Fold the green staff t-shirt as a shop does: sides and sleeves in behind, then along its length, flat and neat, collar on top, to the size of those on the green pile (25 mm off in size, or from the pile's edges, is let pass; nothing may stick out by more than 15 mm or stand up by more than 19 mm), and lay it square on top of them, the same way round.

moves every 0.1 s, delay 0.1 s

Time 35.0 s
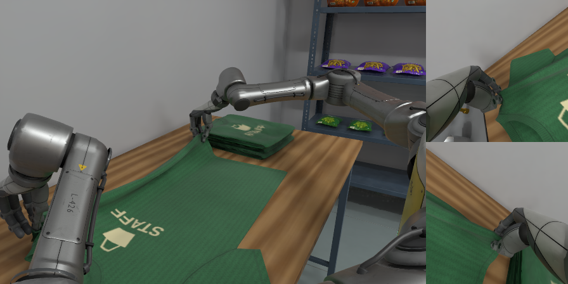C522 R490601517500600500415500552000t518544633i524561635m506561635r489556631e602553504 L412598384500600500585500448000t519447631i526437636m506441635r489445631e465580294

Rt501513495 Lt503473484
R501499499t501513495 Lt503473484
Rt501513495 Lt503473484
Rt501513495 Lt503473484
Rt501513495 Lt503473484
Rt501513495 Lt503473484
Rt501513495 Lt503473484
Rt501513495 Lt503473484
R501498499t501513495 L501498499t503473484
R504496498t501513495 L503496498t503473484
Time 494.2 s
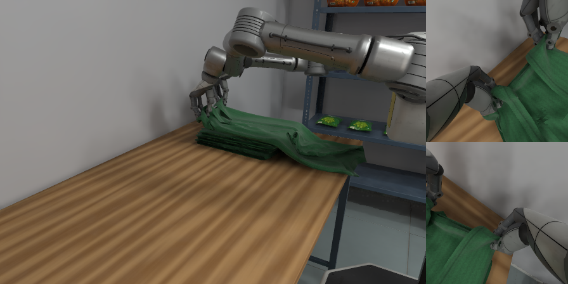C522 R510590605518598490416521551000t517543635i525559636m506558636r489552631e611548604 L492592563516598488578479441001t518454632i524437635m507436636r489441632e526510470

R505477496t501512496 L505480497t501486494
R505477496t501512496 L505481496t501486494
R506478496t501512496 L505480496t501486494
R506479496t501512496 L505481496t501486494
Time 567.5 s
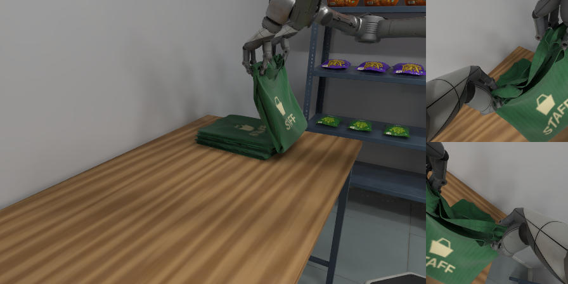C522 R563547573511599493415513551005t518544633i526564635m506566636r489559632e659514600 L538546531510599492577487437002t518455633i525437636m506436635r489441632e564465433

R486504508499500498500t502522490 L487504508498500498500t502480491
R488505507499500498500t502522491 L488505507498500498500t502480491
R490504506499500498500t502522491 L489504506498500498500t502480491
R492503505499500498500t502522490 L492504505t502480491
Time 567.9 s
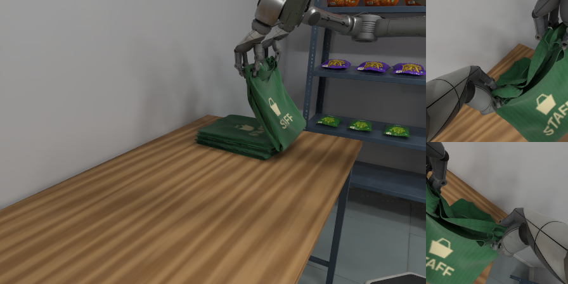C522 R557549576516598491416518550005t518544633i526564635m506565636r489559632e654513597 L532549534514598488576482438002t518455633i525437636m506436635r489441632e563469439

R495501503t502522490r500499500 L495502503499500499500t502480491
R498500501t502522490 L498500501t502480491
R500499500500500500500t502522490 Lt502480491
Rt502522490 Lt502480491
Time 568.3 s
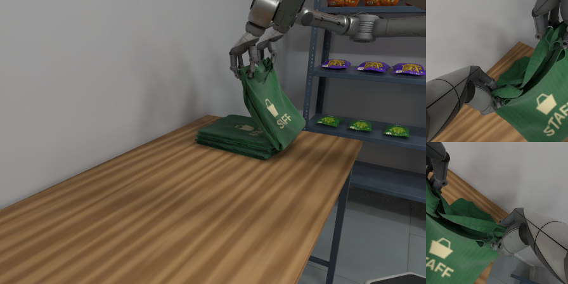C522 R554550578518598490416521550005t517544633i526564635m506565636r489559632e652513595 L529550536516598487576479438002t518455633i525437636m506436635r489441632e563471442

Rt502522490 Lt502480491
Rt502522490 Lt502480491
Rt502522490 Lt502480491
Rt502522490 Lt502480491
Rt502522490 L501499499t502480491
Rt502522490 Lt502480491
R502499499t502522490 Lt502480491
R503499498t502522490 L503499498t502480491 B502500500
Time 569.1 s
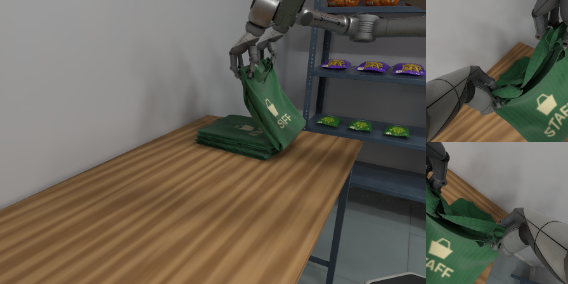C522 R554550578518598489416521550005t517544633i526564635m506565636r489559632e652513595 L529550536516598487576479438002t518455633i525437636m506436635r489441632e563471442

R505499498t502522490 L505499497t502480491 B504501500
R505499498t502522490 L505499497t502480491 B505501500
R506499497t502522490 L506499497t502480491 B506501500
R508498495t502522490 L508499496t502480491e502497501 B508501500
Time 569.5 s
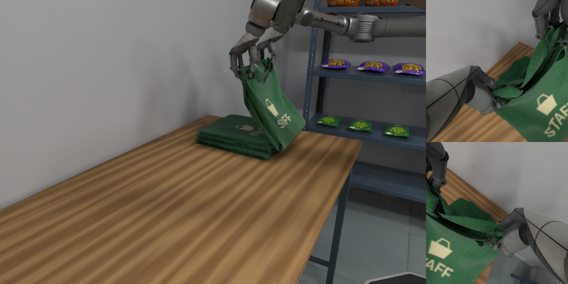C522 R554551578518598489416521550005t517544633i526564635m506565636r489559632e651513596 L529550536516598487576479438002t518455633i525437636m506436635r489441632e562471442

R510498495t502522490 L510498496t502480491 B510502500
R511499495t502522490 L511499496t502480491 B511502500
R512499496t502522490 L512499495t502480491 B512502500
R513499495t502522490 L513500494t502480491 B513502500
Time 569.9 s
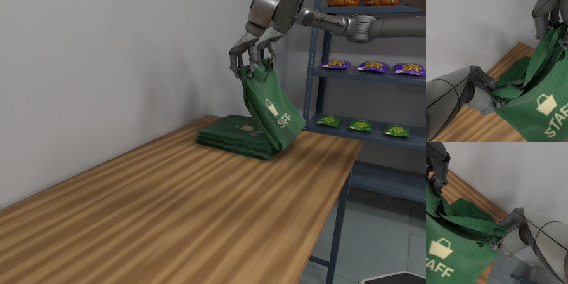C522 R554550578518598490416520550005t518544633i526564635m506565636r489559632e650514599 L529550536516598487576479438002t518455633i525437636m506436635r489441632e559469442

R514499494t502522490 L514499494t502480491 B514502500
R514499493t502522490 L514499494t502480491 B515502500
R515499494t502522490 L515498494t502480491 B515502500
R515499494t502522490 L516499493t502480491 B516503500
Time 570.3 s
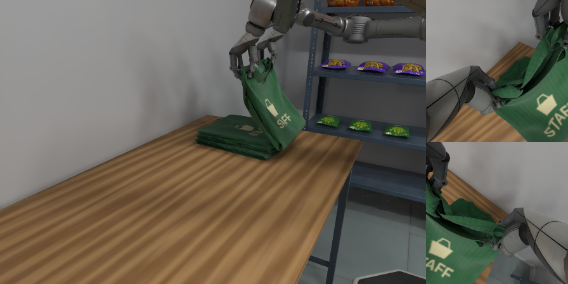C522 R554550578517598490416520550005t518544633i526564635m506565636r489559632e648515604 L529550536516598487576479438002t518455633i525437636m506436635r489441632e554467442

R516499493t502522490e508498505 L516499493t502480491 B517503500
R516498493t502522490 L516499492t502480491 B517503499
R516498493t502522490 L516499493t502480491 B517503499
R517499493t502522490 L517499493t502480491e501496498 B517503500
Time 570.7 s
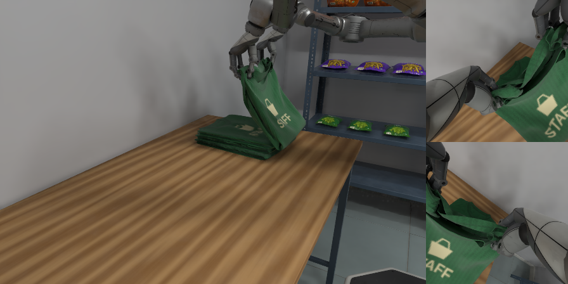C522 R554550578518598490416520550005t518544633i526564635m506565636r489559632e646515609 L529550537516598487576480438002t518455633i525437636m506436635r489441632e547465442

R517499493t502522490 L517499493t502480491e502495499 B517503500
R516499493t502522490 L516499493t502480491 B517502500
R515499494t502522490 L515499493t502480491 B516502500
R515498494t502522490 L515499493t502480491 B516502500
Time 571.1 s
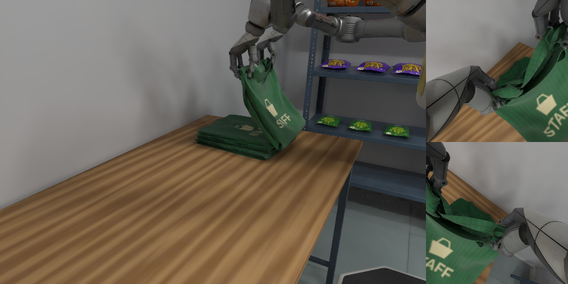C522 R554550578517598490416520551005t518544633i526564635m506565636r489559632e644515614 L529550537516598487576480438002t518455633i525437636m506436635r489441632e542463443

R514499494t502522490 L515499494t502480491 B515503500
R513498494t502522490 L514499494t502480491 B514503500
R513499494t502522490 L513499494t502480491 B513502500
R512499494t502522490 L512499494t502480491 B512502500
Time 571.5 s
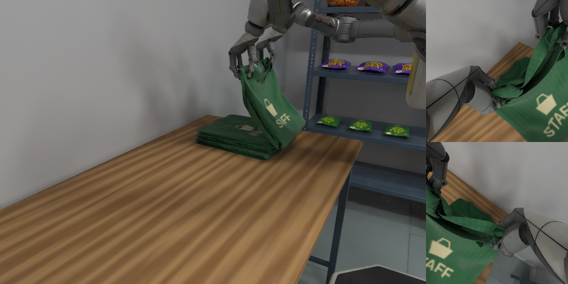C522 R553550579517598489416520551005t518544633i526564635m506565636r489559632e641515617 L529550537516598487576479438002t518455633i525437636m506436635r489441632e536462443

R511499495t502522490 L510499496t502480491 B511502500
R509499496t502522490 L509499496t502480491 B510502500
R508499496t502522490 L508499496t502480491 B508501500
R507499497t502522490 L507499496t502480491 B507501500
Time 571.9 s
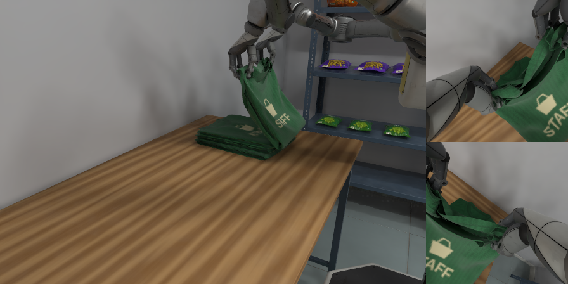C522 R553550579518598489416521550005t518544633i526564635m506565636r489559632e639515620 L528550537516598487576479438002t518455633i525437636m506436635r489441632e532461444

R506498497t502522490 L506499497t502480491 B505501500
R504498498t502522490 L504498498t502480491 B504501500
Rt502522490 L503499498t502480491
Rt502522490 Lt502480491
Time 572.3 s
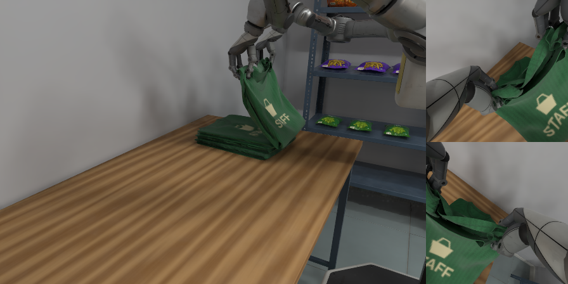C522 R553550579518598489416521550005t518544633i526564635m506565636r489559632e638515621 L528550537516598487576479438002t518455633i525437636m506436635r489441632e530461444

R501499499t502522490 Lt502480491
Rt502522490 Lt502480491
Rt502522490 Lt502480491
Rt502522490 Lt502480491
Rt502522490 Lt502480491
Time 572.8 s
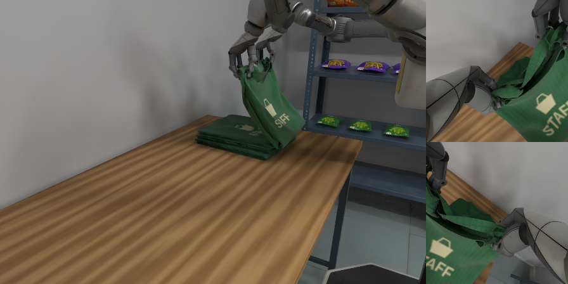C522 R553550579518598489416521550005t518544633i526564635m506565636r489559632e638516622 L528550537516598487576479438002t518455633i525437636m506436635r489441632e529461444

Rt502522490 Lt502480491
Rt502522490 Lt502480491
Rt502522490 Lt502480491
Rt502522490 Lt502480491
Rt502522490 Lt502480491
R499500500t502522490 L499500500t502480491
R497501501500500499500t502522490 L497502501t502480491
R494503502499500499500t502522490 L494504502499500499500t502480491
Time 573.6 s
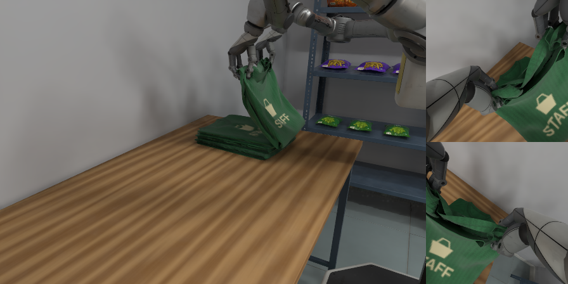C522 R553551579518598489416521550005t518544633i526564635m506565636r489559632e637516622 L528550537516598487576479438002t518455633i525437636m506436635r489441632e529461444

R492505503499500499500t502522490 L492505503499500498500t502480491
R490507504499500498500t502522490 L490506504499500498500t502480491
R489507504499500498500t502522490 L489507505498500498500t502480491
R489508504499500498500t502522490 L489509505498499498500t502480491
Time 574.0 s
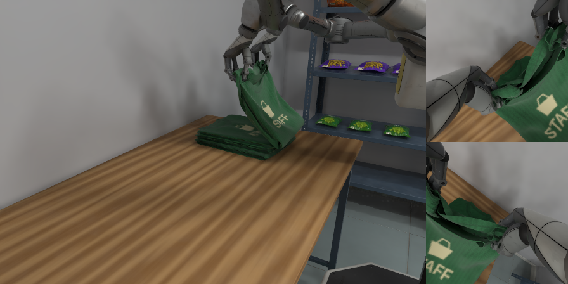C522 R549553581521597487417524550005t517544633i526564635m506565636r489559632e635517620 L524553539519597485575476439002t518455633i525437636m506436635r489441632e529463446

R489509505499499498500t502522490 L489509505498500498500t502480491
R489509505498499498500t502522490 L489509505499500498500t502480491
R490508505498500498500t502522490 L490509505499500498500t502480491
R491509505499500497500t502522490 L490509505498500498500t502480491
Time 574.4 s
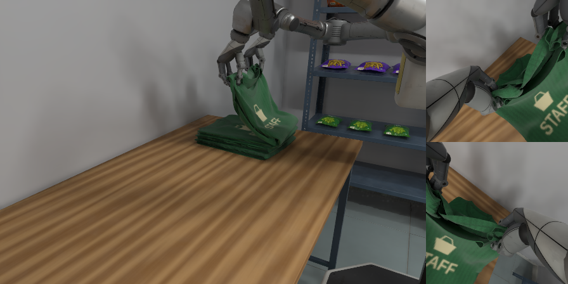C522 R544557583524596485417528549005t517544633i526564635m506565635r489559632e632518619 L519557542522596482574472440002t518455633i525437636m506436635r489441632e527467450

R491509505499500497500t502522491 L490509505498500498500t502480491
R490510505499500498500t502522491 L491510505498500498500t502480491
R491511505499500498500t502522490 L491511505498500498500t502480491
R491511505498500497500t502523490 L491511505498500498500t502480491e500511515
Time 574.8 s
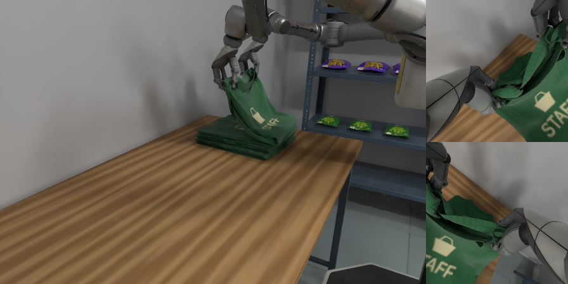C522 R540562586528594483419533548005t517543634i526564635m506565635r489559632e629520617 L515562544526594479573467440002t518455633i525437636m506436635r489441632e527471454

R491511504498500497500t502523490 L491511504498500497500t502480491
R492511505498500497500t502523490 L491511504498500497500t502480491
R492512504499500498500t502523490 L492512505498500498500t502480491
R492512504499500498500t502523490 L492512504498499498500t502480491
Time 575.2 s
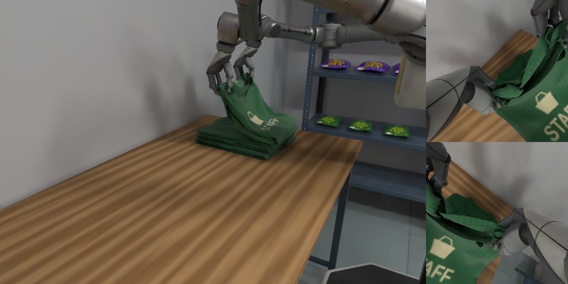C522 R536567588533592480421539547005t517543634i526564635m506565635r489559632e625522614 L511567546530592476572462442002t518455633i525437636m506436635r489441632e526476459

R492512504499500497500t502523490 L492512504498499497500t502480491
R493512504498500497500t502523490 L492512504498500497500t502480491
R493512504498500497500t502523490 L493513504498501498500t502480491
R493512504498500498500t502523490 L493512504498500498500t502480491
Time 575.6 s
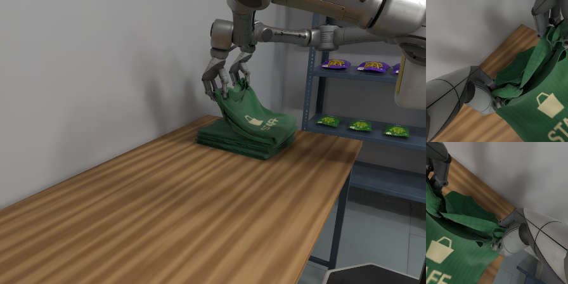C522 R533572590537590478423543546005t517543634i526563635m506565635r489559632e621524612 L508572548534590473570457443002t518455633i525437636m506436635r489441632e526482464

R493512504499500498500t502523490 L494512504498500498500t502480491
R494513504499500497500t502523490 L494513503498500498500t502480491
R494513503499500497500t502523490 L494514503498500498500t502480491
R494513503499500498500t502523490 L493513503498500498500t502480491
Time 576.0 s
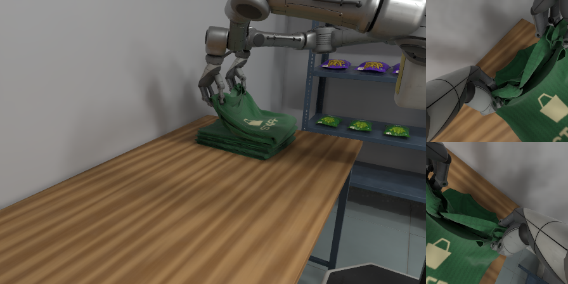C522 R530578592541588476425548545005t517543634i526563635m506565635r489559632e617526608 L505578550537588470568452445002t518455633i525437636m506436635r489442631e526488469

R494513503499500498500t502523490 L494513503498500498500t502479491
R495512503499500498500t502523490 L495512502498500498500t502479491r500501500
R496510501499500498500t502523490 L496511502t502479491
R497508501499500498500t502523490 L497508501499500499500t502479491
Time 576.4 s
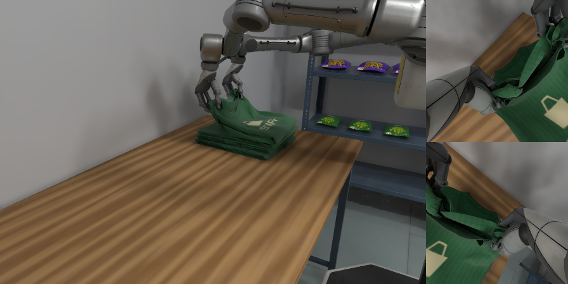C522 R527584593544586474426551544005t517543634i526563635m506565635r489559632e614527605 L502584552540586468567448446002t518455633i525438635m506437635r489442632e527495474

R498505500t502523490 L499505501t502479491
R500502499t502523490 Lt502479491
Rt502523490 Lt502479491
Rt502523490 L501499498500500500500t502479491
